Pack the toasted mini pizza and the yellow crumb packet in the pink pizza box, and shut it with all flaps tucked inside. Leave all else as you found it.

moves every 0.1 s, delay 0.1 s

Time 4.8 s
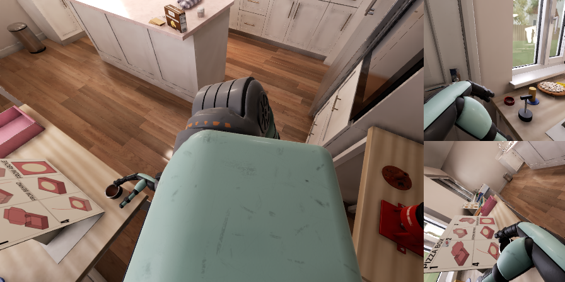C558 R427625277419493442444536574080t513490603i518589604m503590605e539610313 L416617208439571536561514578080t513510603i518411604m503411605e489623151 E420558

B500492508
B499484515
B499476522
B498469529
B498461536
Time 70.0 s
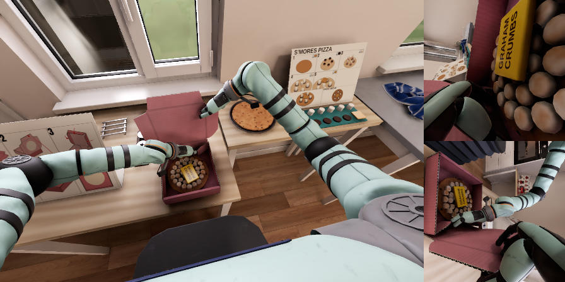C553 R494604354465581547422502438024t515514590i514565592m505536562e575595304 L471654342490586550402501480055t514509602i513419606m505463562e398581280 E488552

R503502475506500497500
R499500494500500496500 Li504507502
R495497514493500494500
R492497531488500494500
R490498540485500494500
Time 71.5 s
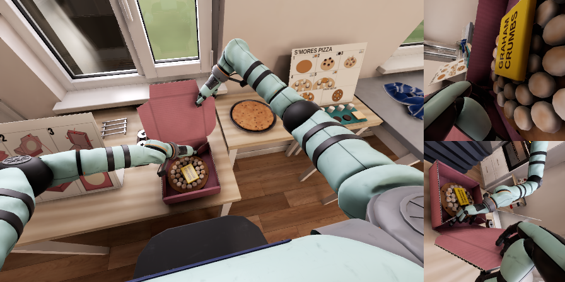C553 R491607370479595523425500434024t516514590i514565592m505537563e556575319 L471654342490586550402501479054t514508603i513418606m505463562e399581280 E488552

hold
Rt501501500
hold
Rt501500500
Rm501500500
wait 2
Rt500501500
hold
Rt499500500
L498501500498501501500t501495502i501506500
Rt499500499 L497496503495500500500t500490498i500511490
Rm500500499 L497485507493499501500t499484489i500512486
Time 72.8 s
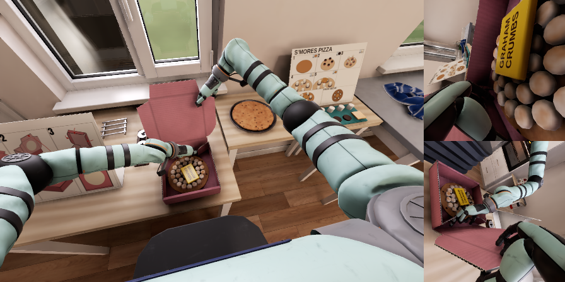C553 R491606370479595523425500434024t515514591i514565592m505537563e556575318 L471653342490587548402500480052t514506603i513420605m505463562e399580281 E488552

L499471508491498505500t499487487i500507487
R500498498 L498461505491497508500t500490490i500503494
Rt501500500 L496455500491498510500t500497496i500503499
L492451495492501509500t500497499i500503500
Rt502500500m500500501 L485448489493506507500t500496499i500502499
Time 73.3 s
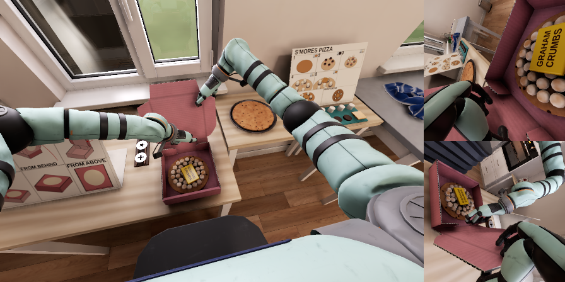C554 R491606370479595523425499434024t515514590i514565592m505537562e556575318 L468636344478592534404486477027t514488591i513434592m505463562e403555290 E488552

L479448486493510505500t500498500i500501500
L476448488494512502500t500498500i500502500
Rt501500500 L474449496496515498500t500496499i501505499m500500498
L470453509499519493500t499500500i500501500m501500500
L467459521502522488500t500501500i500498500m500500501
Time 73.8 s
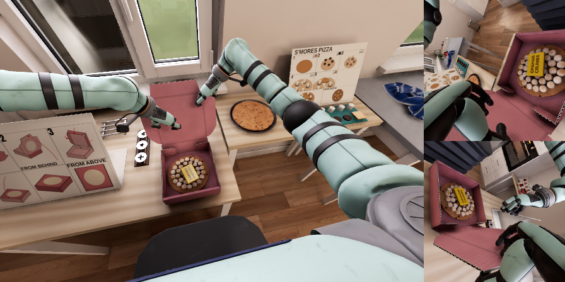C553 R491606370479595523425500434024t516514590i514565592m505537562e556575318 L456608341483593531402482501020t513484590i514438591m505463561e394535284 E488552

L466465531504523486500m500500501
Rm500499500 L470476534503521488500e507533509
L478491531500518493500e524531521
Rt500501500 L485504526497514499500e536525525
L490511520496510502500e541518524
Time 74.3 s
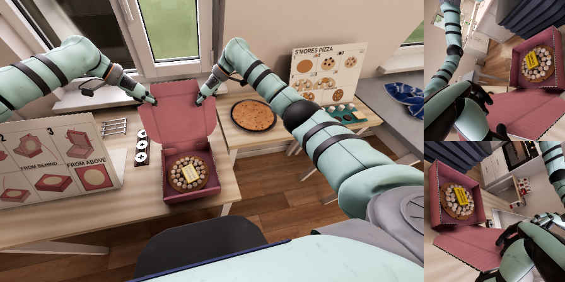C554 R491606370479595523425500434024t516514590i514565592m505536562e557575318 L442596358514593533407500538023t513485590i514435591m505463562e393549284 E488552

L494516510497506503500e533516518
Rt499501500m499500500 L498518499497502503500e517515506
L500517493498499503500e505514501
Rt499501500 L500514492498498503500e501511499
Rm500501500 L501509494e502508499
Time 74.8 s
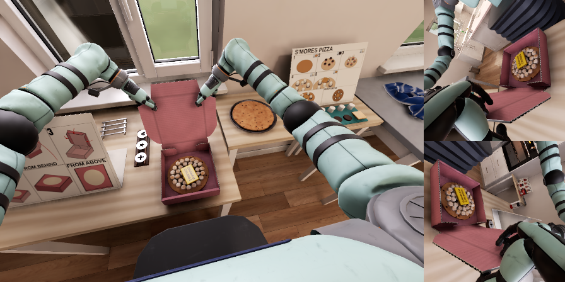C554 R491606370479595523425500434024t515514590i514565592m505536562e556575318 L439605361512596527410499544023t513486590i514435591m505463562e404558290 E488552

L501504497
Rm501500500
hold
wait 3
L500498497
Lm500500501
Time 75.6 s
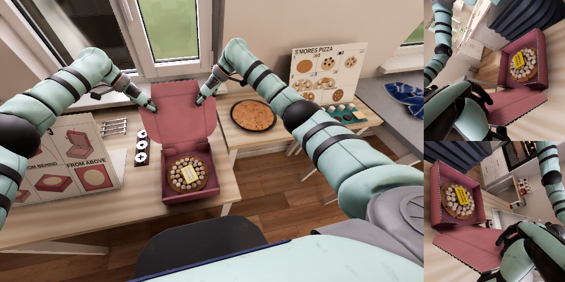C554 R491606370479595523425500434024t514514591i514565592m505536562e556575318 L439608360511596526410498543023t513486590i514435591m505463562e403560290 E488552

hold
L501498498
L501498498
R501498498500501500500 L500498498500499500500m500500499
R501499498501503499500 L500498498501496500500
R500499499502505499500 L501498499502492501500e493507495
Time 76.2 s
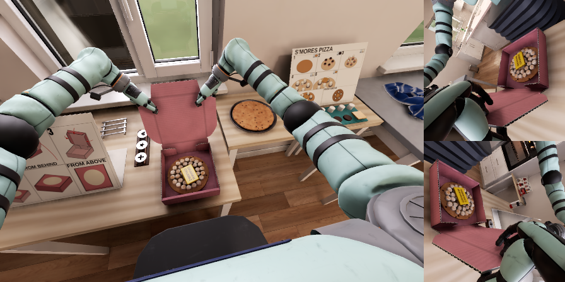C554 R491606370480595523424500435023t514514591i514565592m505536562e556575318 L439608359510596526409498542023t514486590i514435591m505463563e403560289 E488552

R501500499502507499500 L501498499503488501500
R501500499502510498500 L501498499503485501500
R500499498503512498500 L502497499503483501500
R501499498503512499500 L502497498503483501500
R501498497502514499500t501500499 L502497498503483501500m500500501
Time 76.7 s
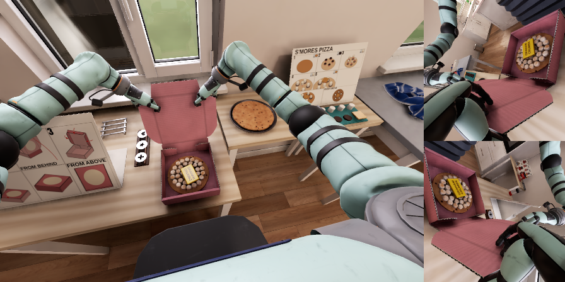C554 R491607370487595530415505448024t513514591i514565592m505536562e561578316 L440607360501595531402495520024t513486591i514435591m505463562e395562284 E488552

R501498497501516499500t502500499 L501497497502483501500
R500498497501516500500t503500499 L501496497501483500500
R500497497501517500500t503499500 L502496497501483500500
R499496496501518500500t502502500i499496499m500500499 L502496497501483501500t503500499
R499496496501518500500t502506499i499493499m500500497 L503496496500483500500t504499499i499500501
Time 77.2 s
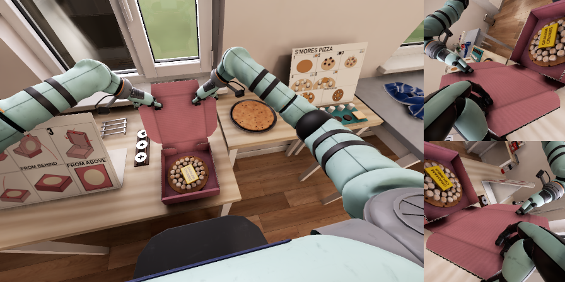C554 R492606369498594534404507474024t511513590i515565591m505536562e566580315 L440606359489594533401493487024t511486591i514435591m505463563e388560279 E488552

R499496497500518500500t504508499i500493499e501504498 L504495496500482500500m500501500
R498496497500518500500t504505499i500497500m500500497 L504495497500482500500
R498497496500515500500t505506499i500498500m500500497 L504496497500485500500t505499499i498499501
R499497496499512500500t505504499i500500501 L504496498500488500500t506499499
R499498497499508500500m500500497 L502497498500493500500i498497501
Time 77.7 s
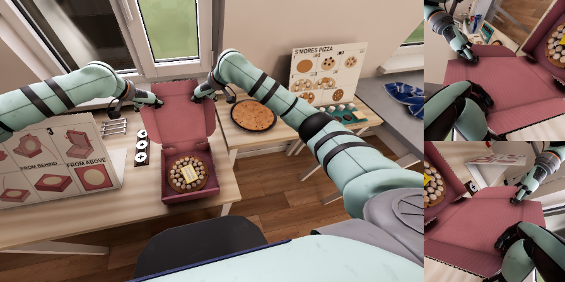C554 R491605368509594533400507507018t509516591i515557590m505537558e568581314 L441605358479594528411493456023t511486591i514437591m505464563e386555278 E488552

L501498499500497500500t507499499m500500499
Rm501500500 Li498496501m500499499
Rm500500502 Lt506499499
L501498499i497496501
Rm500500503 Li497495500m500500501
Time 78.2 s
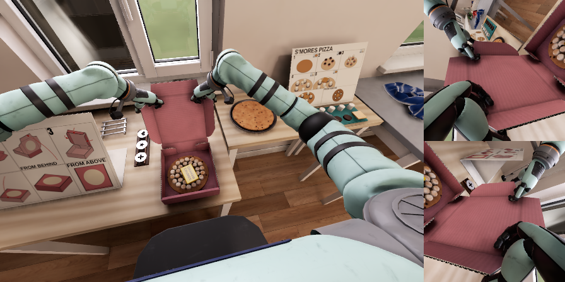C554 R491605368511594532401507511017t510518591i515558591m505536557e568581314 L441605358478594527412493453022t513485590i514437592m505463562e386554278 E488552

Lt505500499
Rt503497500i498506501m500500502
R499499498500501499500t504503499i499499500 L501498499500498500500t502500500i500503501
R499499498500504499500t504507498i500495499 L501499499499495501500t499501500i500504500
R498499498500507499500t505512496i501491497m500501498 L502499499498493501500t499502500i500505500
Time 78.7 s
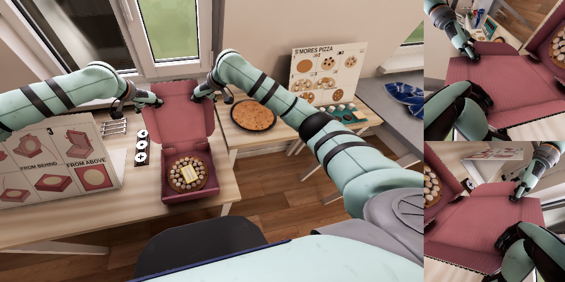C554 R491605368511594532401508512017t510517591i515558591m505536560e568581314 L441605358478594526413493451022t514486591i514437592m505463563e386554278 E488552

R498499497499507498500t505513495i502490496m500500497 L502499498498492501500i500505500
R499499497499507498500t505513496i502492497 L501499498499492501500i501505500e504493504
R498499497499508499500t504511496m500500497 L502499498499492501500i500505500
R498499496499508499500t504510496i500497500 L502499498498492501500i501505500
R499499497499505499500t505511495i500497500m500500498 L502499498498495501500i501505500
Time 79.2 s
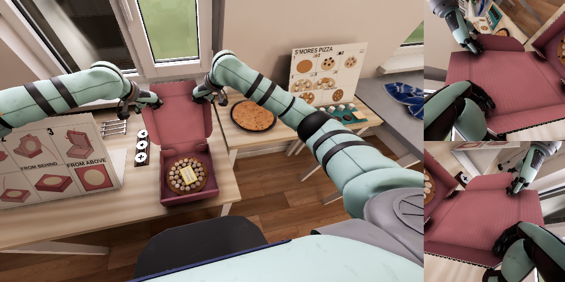C554 R491605367517594529404510526003t511525590i517546587m505537556e567581315 L441605357473594520420490440021t510488591i515445592m505464562e387551280 E488552

Rt505511495i500496500m500500498 L502499499499498501500i501505500
Rt504512495i500496500m500501498 Li500505500
Rt505512495i501495500 Li500505500
R501499499t505513494i501494499 L501498499500500500500i500505500
R501499499t505514494 Li501505500
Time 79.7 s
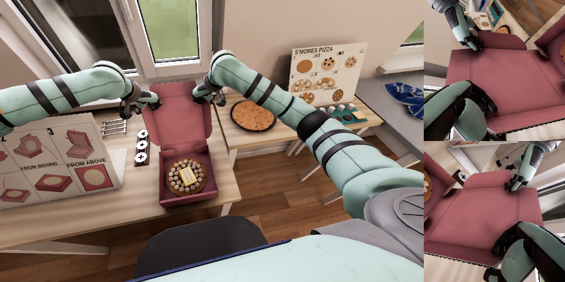C554 R491605367519594528405511528002t511527591i517545588m505538553e566580315 L441605357472594519422489438017t510488591i515452592m505464562e388551280 E488552

Ri500494498 Li500501499
Lt503497499i500501498m500500499
Li500500499m500500498
Lt503494499i501504498m500500497
Lt503490498i501507496m500500497
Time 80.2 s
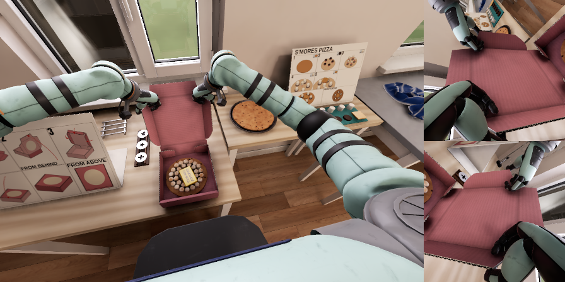C554 R491605367519594528405511528001t510527591i516544588m505538553e567580315 L441605357473594519422490438014t510487591i516456590m505464561e388551280 E488552

L502499498t503489497i501507495m500500497
Rt506515493i501495499 Lt503490497i502508496m500500497
Lt503489496i501507498
Lt503489496i501507498m500500497
Rt506515492i500495499 Lt503489495
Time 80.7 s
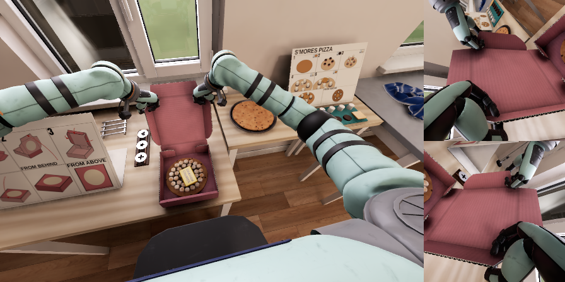C554 R492605367519594528405511528000t510528591i518542588m505538553e567580315 L441605357473594519422490438001t512477591i517464587m505464556e388551280 E488552

Li501507496
Lm500499498
R499498497 Lt504490493i502508495
R498498496500502500500 L502499498500499501500
R496498496500503499500 L502499498499497501500
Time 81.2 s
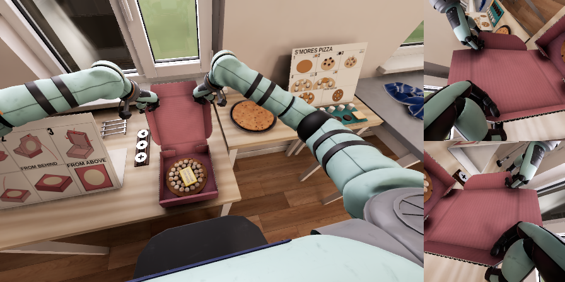C554 R492605367519594527405511529000t510528592i517541588m505538553e567580315 L441605357473594519422490438000t512476592i517464588m505463553e388551280 E488552

R496498496500503499500 L502500498499497501500
R496499495500504499500 L503500498499497501500
R495499495499504499500 L503500497499497501500
R495499495499503499500 L503499497499498501500
R495499495
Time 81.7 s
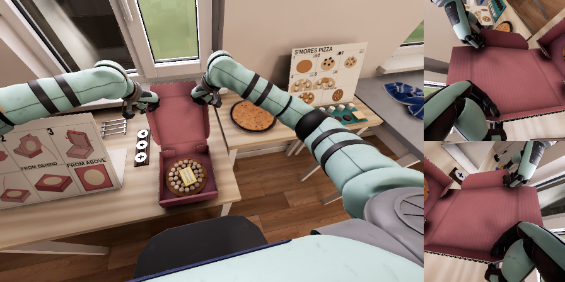C554 R490605366522594525407512535000t510528592i517541588m505538553e565580315 L441605356470594515426488434000t511476592i517464588m505463553e388550281 E488552

R495499495 L504499498
R495499495500499500500t506515492i501495497 L505499497500501500500
R495499496501498500500 L506499497
R494499496 L506499498500501500500
R494499496500501499500 L507499499500499500500
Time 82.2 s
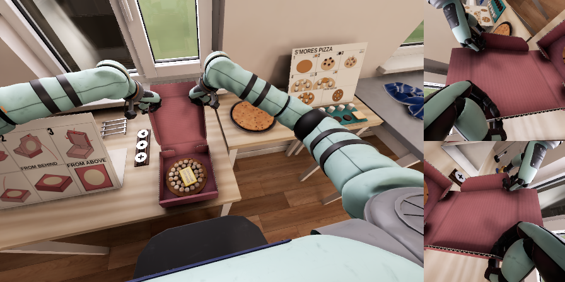C554 R489605365521594526407512535000t511529591i517541589m505538553e564580315 L443605356470594516426487434000t512475592i517464588m505463553e389550281 E488552

R493500496499505498500 L508499500499496501500
R493500497498506498500 L507500500498494501500
R495499498
R497499497500501500500t504513494i501493496
R498499497
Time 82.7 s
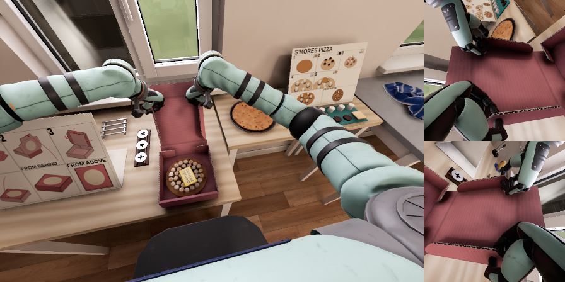C554 R486605364525594522409514540000t511530591i517542589m505538553e561579316 L445605356469594512430486430000t513475592i517463589m505463553e391549283 E488552

hold
R498499495502499500500 L502499496501501501500
R500498489506499500500 L502498489505501503500t502491494i502509492m500499500
R501497482510498500500 L503498482509502504500
R502497475514497499500 L504497475513503505500
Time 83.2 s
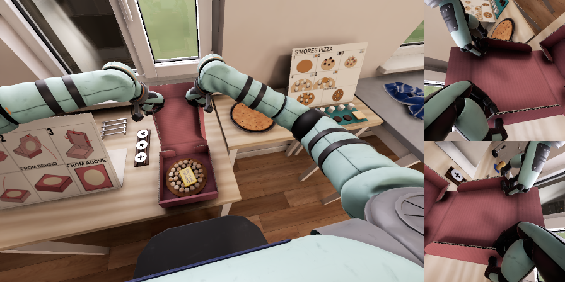C554 R487604361524593529409511540000t511530591i517541589m505538553e562580315 L446604353467593518430488430000t513475592i517463589m505462553e390549282 E488552

R503497471516497500500 L504497471515503506500
R503497471517497500500t504512494i501493494 L504497471516503506500
R504498472517497500500 L504498472516504506500
R504500472517497500500 L505499473516503506500
R504501472517497500500 L504501473516502506500
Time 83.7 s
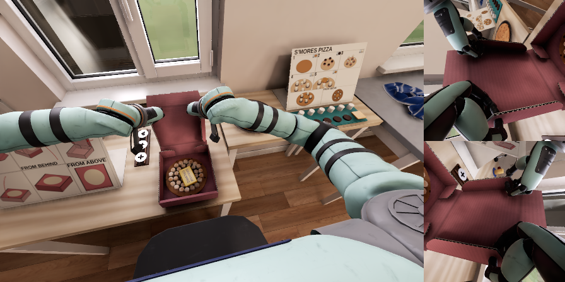C553 R489602350521581555407499537000t511530591i517541589m505538553e571587311 L447602342461581543426500433000t513475592i517463588m505462553e382552275 E488552

R504503472517497500500 L505503473516502506500
R504505471517498501500 L505504473516502506500
R504506471517498501500 L505505472517502505500e498527491
R504507471517498501500 L505506472517502505500
R505509472517497502500 L504508472516503504500
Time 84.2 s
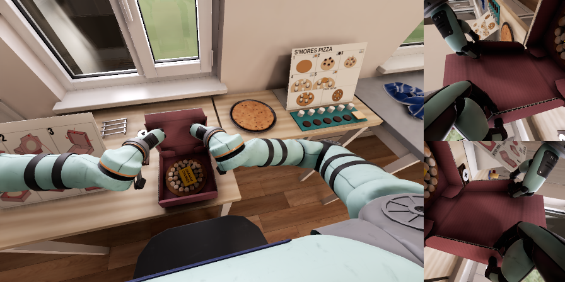C553 R492604334516557581406485530000t511530591i517541589m505538553e577596303 L450604326456557569422515439000t513475591i517464588m505462553e379565270 E488552

R505512472515497503500 L504511473516503503500
R505515472513497503500 L505514473514503502500t501492495
R505516474511496504500e513505487 L505515474512504501500e501521487
R504518476508495505500t504511495i502492494e513502490 L504517476509505499500e500515488
R504521478506494504500 L504519478507506498500e499513488
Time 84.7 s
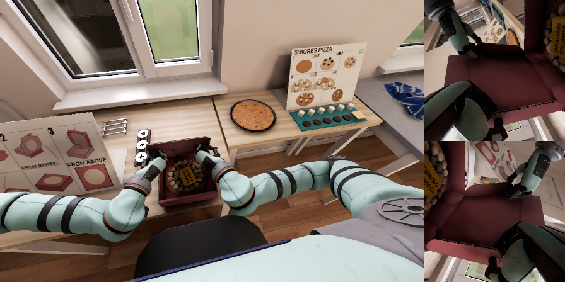C553 R494609321509537592406473520000t511530591i517541589m505538553e584602294 L452610314460538583418526449000t513475591i517464588m505462553e379579262 E488552

R504523480503493504500 L503521480505506498500e498510489
R504523481501492504500 L503522481502507497500e498506491
R504524484499491503500 L502523483500509497500
R503526486498490502500 L502524485499510497500
R503527488498490501500 L502525488499509498500
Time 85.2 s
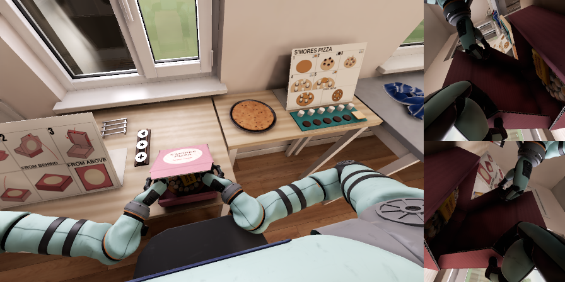C553 R496623310491533594407465503000t511530591i517541589m505538552e591601290 L454623303476533591413535464000t513475591i517464588m505462553e378583256 E488552

R502525490498491501500 L501524490499508499500
R501521493499493501500e502496502 L501520492499507499500e501500502
R501515496499495500500e500497503 L501514494499505499500
R501507498499497500500e500498502 L501506497499503500500i503509491
R500502500
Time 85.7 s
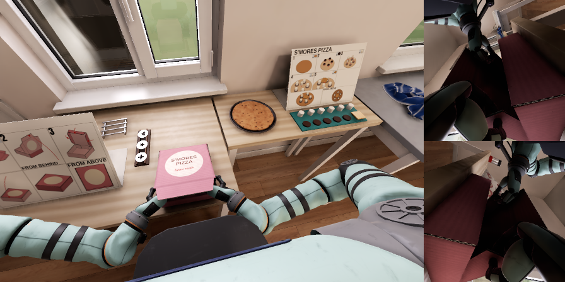C553 R496634306478534591407463492000t509530592i517541589m505539551e594600289 L455634299488534593411537475000t512475592i517464589m505461552e378585255 E488552

hold
hold
R499499498t503508497i501495496
R499498497t500501499i500499499m500500501
R500497493t500499500i500501500
R502495488499499500500t501499499i500502500
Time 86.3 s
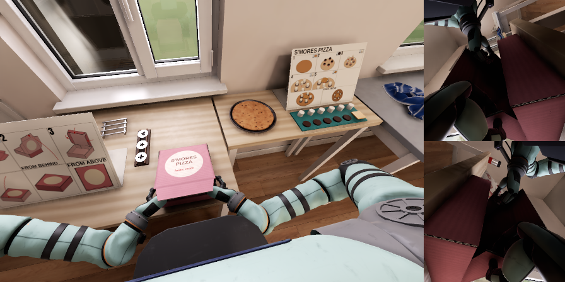C553 R496634305477535591408463491000t508528592i517540588m505539552e594599289 L455634298489535593410536475000t512475592i517464589m505461552e378584255 E488552

R505492483498499500500t501499499i499503500
R510490481t501499499i499503501m500500499
R520492488499500500500t503497498i499510501m500498503
R530494497t504491498i498515502m500498506e524479497
R536496504t503487499i498518502m500499505e526472498
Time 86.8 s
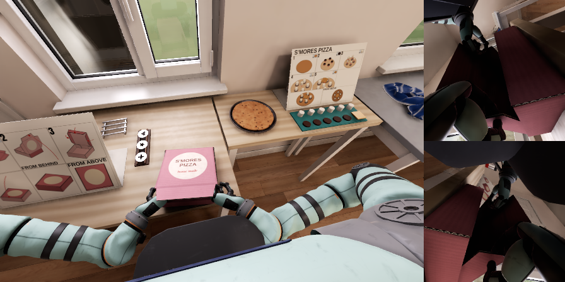C553 R503631298476538590408463491008t510523591i515551591m505537554e599598286 L455634298489535593410536476000t511475592i517463588m505461552e378584256 E488552

R536496512501502499500t501486502i498517499m500499506e526470497
R527494526497506497500t500485508i497514503m500500505e517473502 Lt504494496
R515490539493511495500t500486512i496509509e507478510 Lt504492495i502509494
R504488546487514496500t500483510i496505508e498483516
R495486545481515499500t502487504i496491508m500500501e492486520
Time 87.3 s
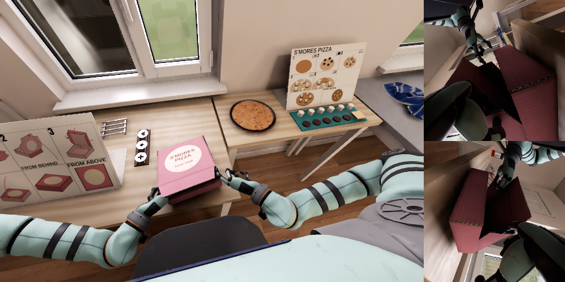C553 R515629309486544589405468501052t512503599i516598595m505536561e608584288 L456634298489535593410536475000t512473591i517461590m505461552e378585256 E488552

R490486534476514504500t501493501i495480509 Lt502495496i503512490
R489487522473513509500t500497499i491473511 Lt501498499
R490488514472512513500i487469511 Li503515487
R490488511471512514500i483470510e495484513 Lt501499500i504515488
R491489511471513514500t500499500i481474507e495483513
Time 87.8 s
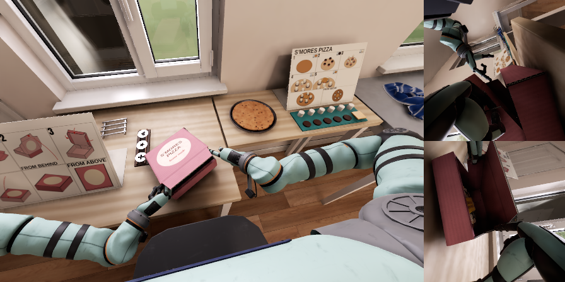C553 R510625323497579561411470535065t513490603i528600599m505536562e604577297 L456634299489535593410537475000t514468587i516456594m505462553e379584256 E488552

R491490512472513515500i480478504e497484509 Lt501499499
R491491513472513515500i480483502 Li504518485
R492491513472514514500i479486501
R490492508471513514500i488497499 Lt500496499i503514488
R488494506471511514500i500510498 Li503512490
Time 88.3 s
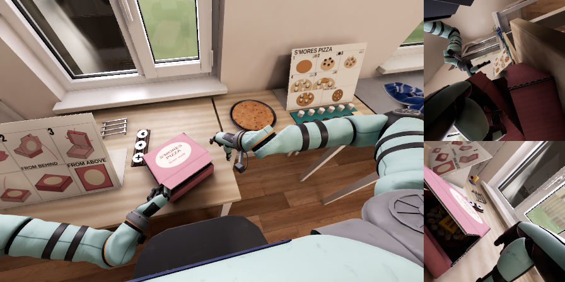C553 R504622326482598513428478565054t513489603i509576606m505536562e601568303 L455635298489536593410536475000t515470587i516459592m505462553e378584255 E488552

R488495506471510514500i502513498 Lt501495500i502510492
R488495506472510514500i503510498 Lt501499501i502507494
R487496507472510513500
R483498507472511512500i502501500 Lt501500502i502507495
R475505508475514507500e478505514
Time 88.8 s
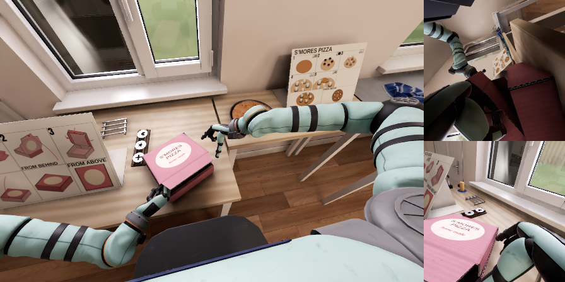C553 R495620329453580463447508584059t513489603i512586605m505536562e598564307 L455634298489535593410536475000t515471587i516459593m505462553e378584255 E488552

R467511509478517501500e467513517 Lt501499501
R462515509481518497500e460517517 L500499500
R461517508484518494500 Lt501498500
R466515507488515493500
R474512505491512495500 Li502506495
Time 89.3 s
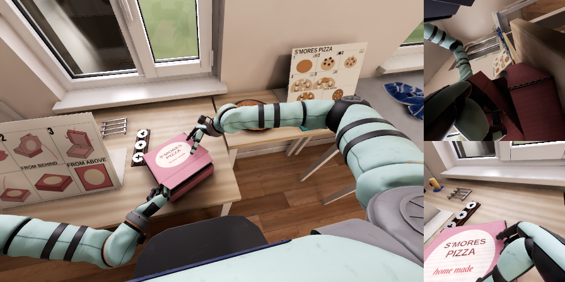C553 R475627334440564452475542587061t513489603i513589604m505536562e580570315 L455634298489535593410536475000t515471587i516459593m505462553e378584255 E488552

R486506502496507497500
hold
Ri497500500
Lt501497499i502508494
R501501499 Lt501495499i502509493
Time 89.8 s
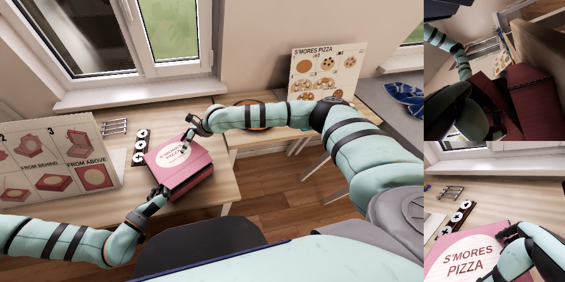C553 R470629335438564454484547587061t513489603i515589604m505536562e571572318 L455634298489535593410536475000t515471588i516459593m505462553e378584255 E488552

R500497499499499499500i496500500 Lt501494498i502510492
R496494500499497499500i496500499 Lt501493498i503511492
R484496506499492500500i497500500 Lt501492497i502512490
R471499512498487500500i500501500
R465500514498484499500 Li503512491
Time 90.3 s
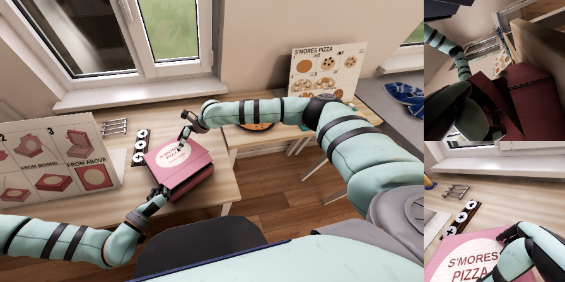C553 R464628337443563448477549584060t513489603i511588604m505536562e566571319 L455634298489535593410536475000t515471587i516459593m505462553e378584255 E488552

R465502513499484500500i502501500
R475510507498488500500
R488517500498492500500
R497518495498495500500
R502516493499497499500
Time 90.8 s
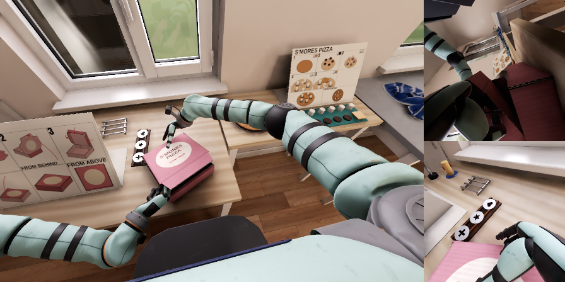C553 R452634341457560433459553574061t513489603i513589604m505536562e544577317 L456634298489535593410536475000t514470587i516459593m505462553e378584255 E488552

R507509494500500499500
R511503495500504500500
R515500496500505500500
R517500497500505500500
R518500498500506500500
